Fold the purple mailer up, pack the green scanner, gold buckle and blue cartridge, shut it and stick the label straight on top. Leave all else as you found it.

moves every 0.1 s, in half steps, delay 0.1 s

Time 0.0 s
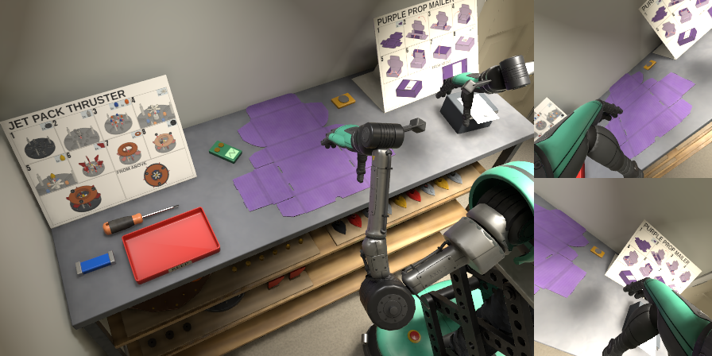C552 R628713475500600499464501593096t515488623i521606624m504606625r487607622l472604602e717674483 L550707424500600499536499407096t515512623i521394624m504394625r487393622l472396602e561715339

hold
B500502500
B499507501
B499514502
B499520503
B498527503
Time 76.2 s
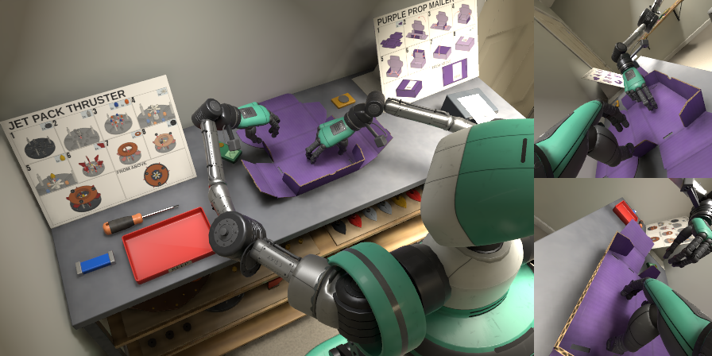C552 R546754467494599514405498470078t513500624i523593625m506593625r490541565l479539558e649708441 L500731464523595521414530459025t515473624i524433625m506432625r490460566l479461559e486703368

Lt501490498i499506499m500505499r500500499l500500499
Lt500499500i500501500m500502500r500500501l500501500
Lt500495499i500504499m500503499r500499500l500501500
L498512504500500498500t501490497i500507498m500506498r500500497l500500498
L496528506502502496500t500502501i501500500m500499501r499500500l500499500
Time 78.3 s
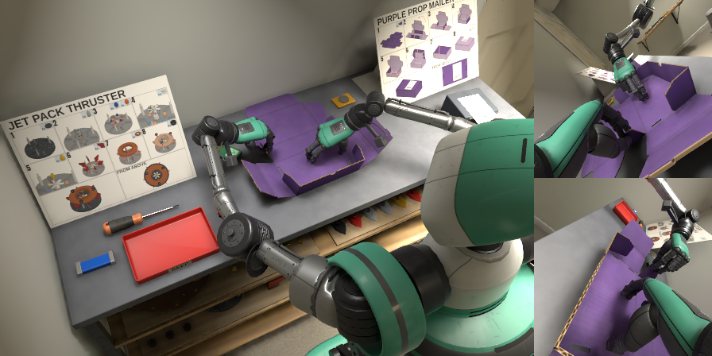C552 R546754467494599514405498470078t513500624i523593625m506593625r490541565l479539558e649708441 L499745465527594522414534461001t515462625i524446626m506446626r490460566l478461560e490708370

L500508502502500502500t501485494i498507496m499505496r500500498l501500498
L502512498506498506500t503475488i497511494m499510494r500500497
L508508490514498514500t503473487i497513494m499511494r500500497l501500497e470518454
L514504482518498520500t504475488r500500497e462518436
L520504476516498520500r500500497l501500497
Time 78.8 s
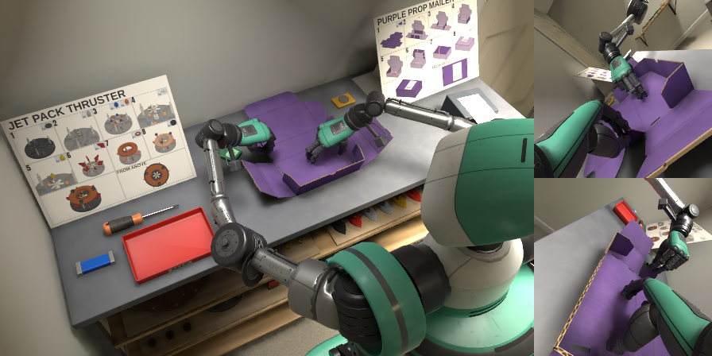C552 R546754467494599514405498470078t513500624i523593626m506593625r490541565l479539558e649708441 L500745464518593532412530463000t514459624i523446625m506447624r490460563l479461557e484711362

L522506474514498520500r500500497
L522510474512498518500r500500497l500500498
L524514474510498516500r500500497l500500498
L522520474508498516500
L524524474506496516500r500499498l500499498
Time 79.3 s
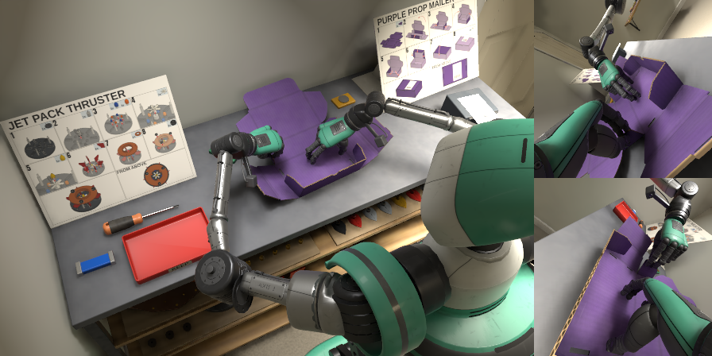C552 R546754467494599514405498470079t513499624i524594625m506593625r490541565l479539558e649708441 L505745458501589545409519463000t513459623i523447625m506447624r491460558l479461553e478713348

L522530476506496516500
L522536478506496516500
L518542480504496516500t508475488r499499499l500499499
L516544484504494514500
L514546488504494514500
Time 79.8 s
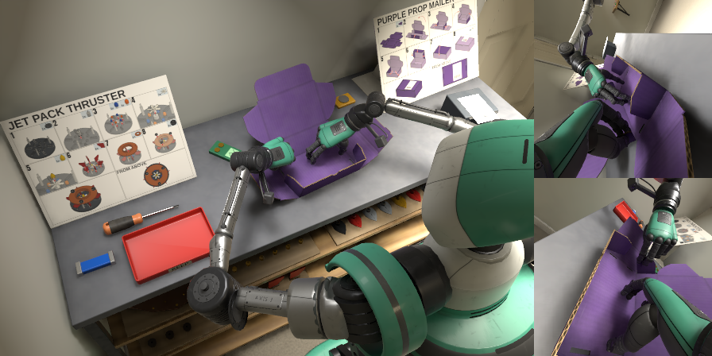C552 R546754467494599514405498470079t512500624i523594625m506593625r490541565l479539558e649708441 L509748452485584552409509460000t512459623i523448625m506447624r490459557l478459551e476714339

L512546492504494512500r500498499l500499499
L504536500500496508500
L498526504
hold
hold
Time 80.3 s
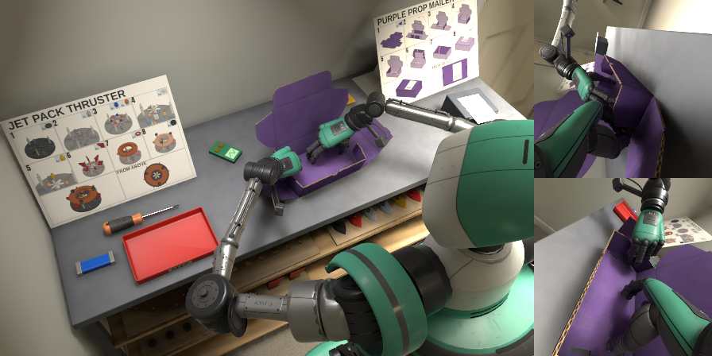C552 R546754467494599514405498470079t512500624i523594625m506593625r490541565l479539558e649708441 L511752450479581554409504458000t514459623i523448625m506447624r490457556l478458550e476715337

L494508504498500500500t505480492i498509497m500508497
L496498504496500500500t502493498i499503499m500503499
L492486512486498494500t500501500i500500499m500500499
L490474520476496486500t500501500i500499500m499499500
L488464524470494482500t500501500i500498500m500498500e504478554
